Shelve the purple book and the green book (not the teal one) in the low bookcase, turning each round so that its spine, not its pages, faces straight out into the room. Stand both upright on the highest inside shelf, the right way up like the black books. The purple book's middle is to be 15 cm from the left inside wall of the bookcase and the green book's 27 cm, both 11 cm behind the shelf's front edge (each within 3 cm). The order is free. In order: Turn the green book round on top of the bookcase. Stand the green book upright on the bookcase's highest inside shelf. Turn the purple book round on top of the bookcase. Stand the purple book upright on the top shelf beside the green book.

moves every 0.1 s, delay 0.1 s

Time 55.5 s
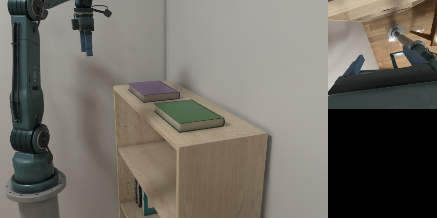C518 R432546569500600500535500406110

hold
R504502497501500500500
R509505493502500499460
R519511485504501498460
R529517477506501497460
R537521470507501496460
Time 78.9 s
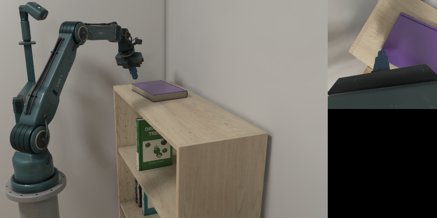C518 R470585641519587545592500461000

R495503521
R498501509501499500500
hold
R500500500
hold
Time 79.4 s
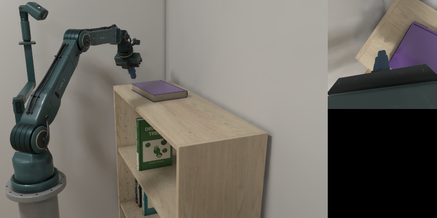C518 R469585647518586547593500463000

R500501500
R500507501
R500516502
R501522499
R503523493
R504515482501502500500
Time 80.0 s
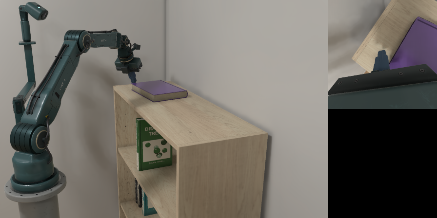C518 R469593646518586547593500463000

R504506472
R503500463500503500500
R503501457499504500500
R503501454499504500500
R505501453499504500500
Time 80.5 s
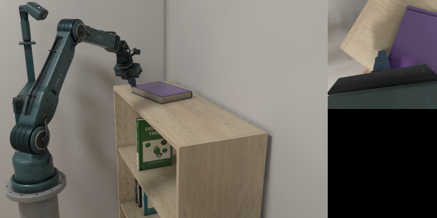C518 R470594629521586547591500459000

R507502453499505500500
R508501456499505500500
R508501463499505500500
R507500471499504500500
R503494485
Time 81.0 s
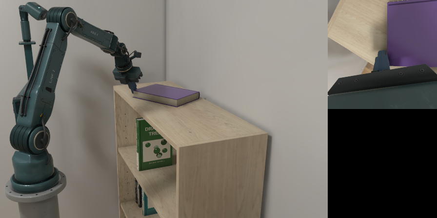C518 R472595610524586545588500452000

R498485497500500500500
R498476506500499500500
R502473510
R514476516500500500500
R526483524501502499500
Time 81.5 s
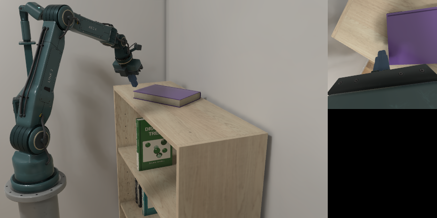C518 R474584612524586545588500452000

R540492533502503499500
R549500540503504498500
R553505541503505498500
R551507539504505498500
R540507530504503498500
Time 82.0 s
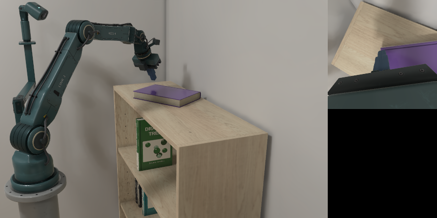C518 R497584631529584546584500446000

R527505520503502498500
R513501510
hold
hold
hold
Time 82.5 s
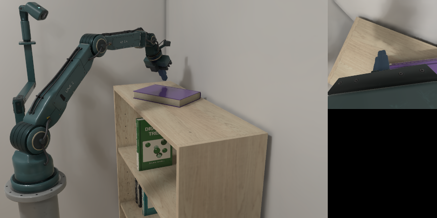C518 R505585636532582548583500445000

hold
R503508498
R506516495500501500500
R504523492
R496522491
R485516486
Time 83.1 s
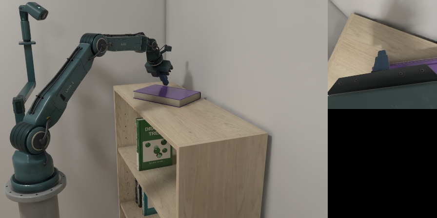C518 R506593633532582548583500444000

R475507482500499500500
R467502477500497500500
R463502475500496500500
R462502472
R463502470499498501500
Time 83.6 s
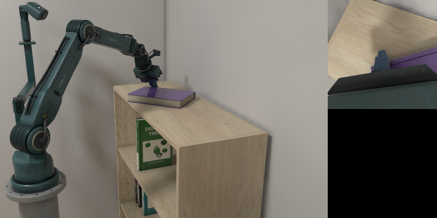C518 R490594623531581550585500447000

R465502468499498501500
R468502467499497501500
R471501465
R473501463
R475501461
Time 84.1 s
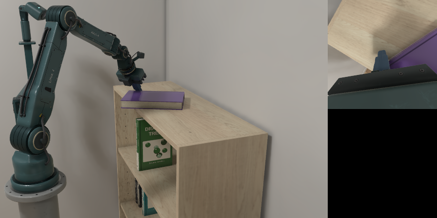C518 R475594606529582550587500450000

R477501461498500501500
R480502459495500503500
R483502457492501504500
R487502454492503505500
R490501453493504504500
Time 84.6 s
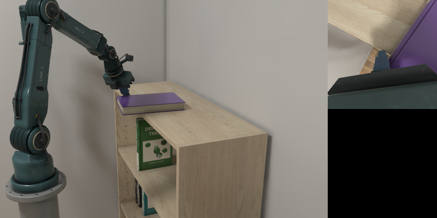C518 R465595586525587543586500449000

R494501452494505503500
R497500453495506502500
R502500453497508502500
R506500454497509502500
R510501454497511502500
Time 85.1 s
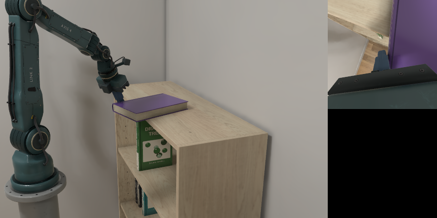C518 R463595562525591534580500440000

R512500456498511502500
R512500464499510501500
R511500473499508500500
R507500486499505500500
R504499495
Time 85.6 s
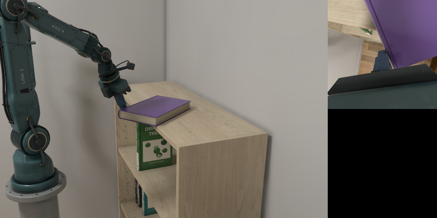C518 R468595547528592528570500429000

hold
hold
hold
R497493503500499500500
R494484505
R493473504502504500500
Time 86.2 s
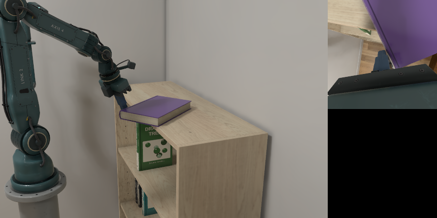C518 R467592547528592528570500429000

R494467501504511501500
R495472499507522503500
R496482497510530504540
R497491496512535504540
R497495495513535504540
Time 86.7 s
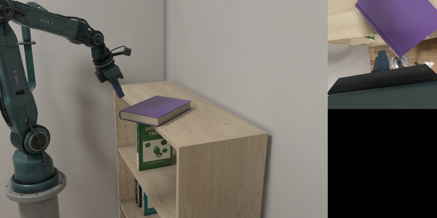C518 R465581546535590528537514408000

R498497494514535504540
R499499494515535504540
R499501494516535504540
R499502495516534503540
R501503495517534503530
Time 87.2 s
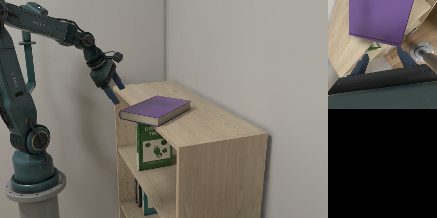C518 R464580543546585526478539411100

R502503495518533502500
R504504495520533502500
R505505496520532501500
R508506497521531500500
R509507497522531499500
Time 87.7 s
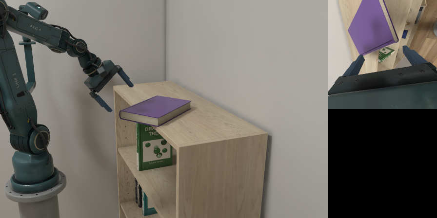C518 R466582541559577524437562454110

R511507496523531498500
R511507496523530497500
R512507496524529496500
R512507496525527496500
R511506497521522497500
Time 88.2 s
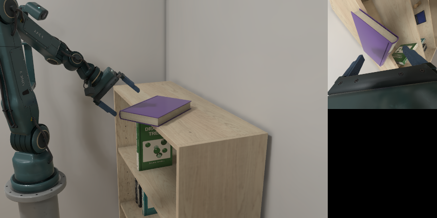C518 R472586539574564519433572518110

R508505497516517498500
R504502499509509498500
hold
hold
hold
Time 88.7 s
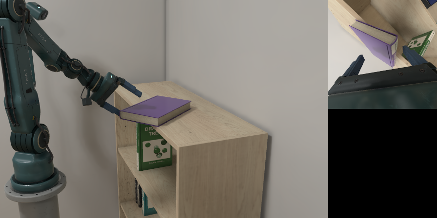C518 R474587538579559517439570538110

R508506501500501501500
R516511502
R523516503500502500500
R524518504
R522517505
R518512503
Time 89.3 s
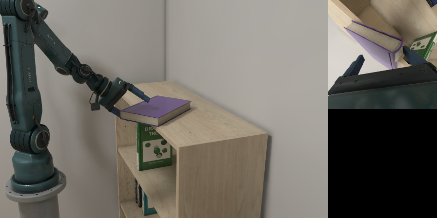C518 R483594540579560515440569539110

R513499501
R509486498
R509474496
R509466494500500499460
R512463492500500500460
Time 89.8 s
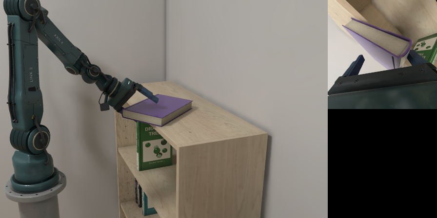C518 R488591539579560515439569539110

R514465491501500500460
R514471492
R512478493
R507487496500500500470
hold
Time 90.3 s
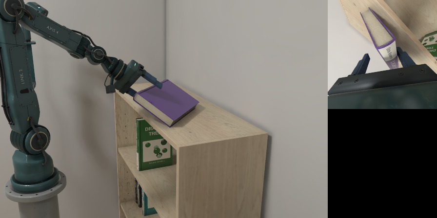C518 R495575535579560516440569539060

hold
R500500500500500500460
R500500500500500500460
R500500500500500500463
hold
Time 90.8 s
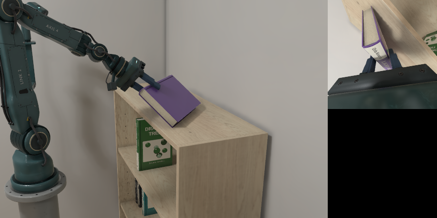C518 R495574535579559515440570539035

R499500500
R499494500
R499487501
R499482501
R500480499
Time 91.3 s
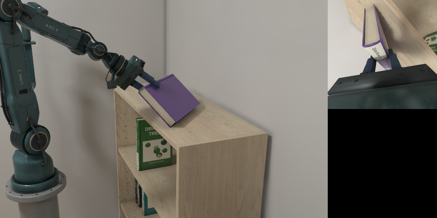C518 R495571535578561516438569537032

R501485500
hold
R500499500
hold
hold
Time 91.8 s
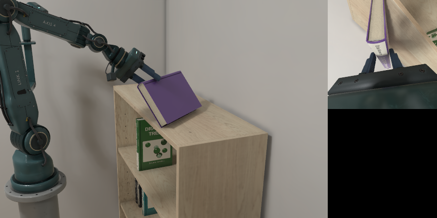C518 R495567535578560516439569539041

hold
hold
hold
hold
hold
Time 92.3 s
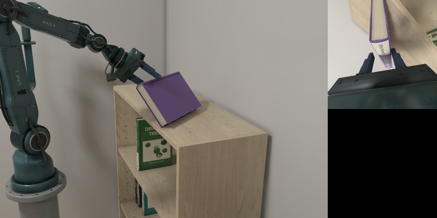C518 R495567535578560516439569539047

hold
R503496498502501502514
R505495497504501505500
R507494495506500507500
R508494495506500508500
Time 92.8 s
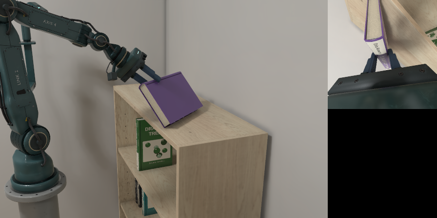C518 R496566534575564517435564542040

R509497494506500509500
R508499494506500509500
R509500494506501509500
R509501494506501509500
R509503495506501509500
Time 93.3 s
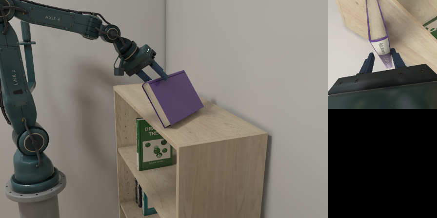C518 R500565531564573525427548548047

R509504495505500508500
R508506495504500507500
R507508496503500506500
R505508497
R504507498501500501500
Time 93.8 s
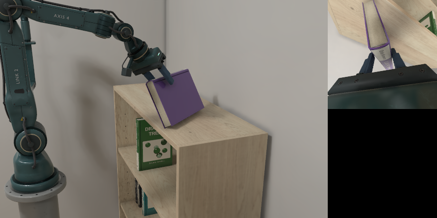C518 R504568529554578531421534551047

R502505499
hold
R500500500
R500500500500500500460
R500500500500500500460
R500500500500500500460
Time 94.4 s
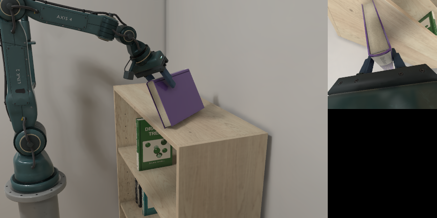C518 R505569529554578531421534552047

R500499500500500500461
hold
hold
hold
R499495501
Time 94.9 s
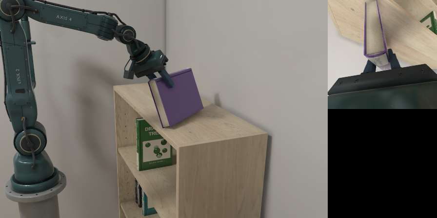C518 R505569529555578530422536551032

R499488501
R500481501
R501479500
R500483500
hold
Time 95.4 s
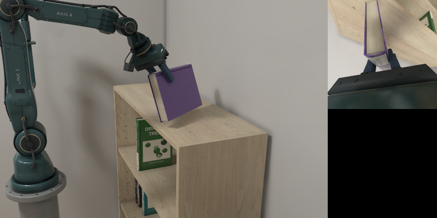C518 R505563529553579530421533551032

hold
hold
R493497504500494495500
R485496510499486492500
R474496518497476489500
R466496522496470486500
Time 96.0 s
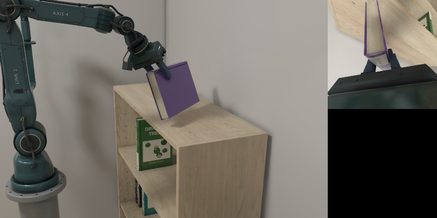C518 R501562531553576536417539540032

R460497526495466484500
R458498526496465482500
R458499527497465481500
R458499526498466480500
R457500526498467478500
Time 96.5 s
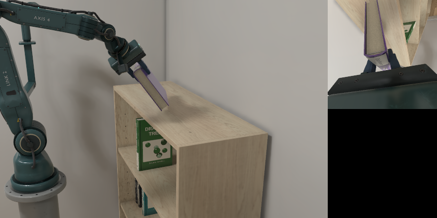C518 R483562543546568558422561490032

R456502526498468477500
R457505525498468477500
R460508524497469476500
R464513522495470475500
R466518522493471474500
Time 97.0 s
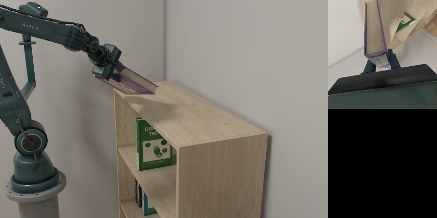C518 R460566558530557577474582449032

R469522520492472474500
R472524519491472474500
R475526518490473474500
R477528518490473474500
R479531519490474473500
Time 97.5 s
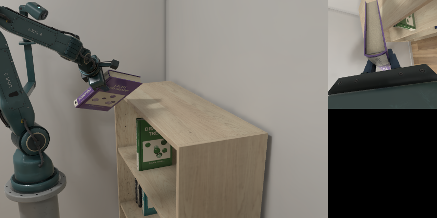C518 R446578568519561577539567437032

R481533520489474473500
R484536521488475473500
R488539522488476473500
R492543524487477472500
R496546527485479472500
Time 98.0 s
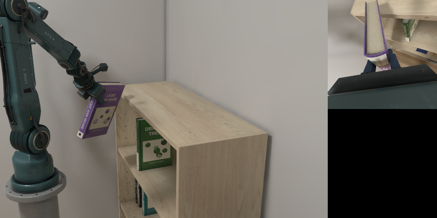C518 R438598579518570569587522455032

R503547531486485473500
R510545534488491475500
R521541538493501480500
R531534541499512486500
R539526543508523492500
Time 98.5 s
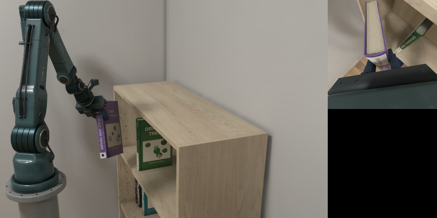C518 R443621596538573556592475470032

R543520542514530497500
R543514538518534501500
R541508533519535503500
R537505528519532503500
R535504526517530501500
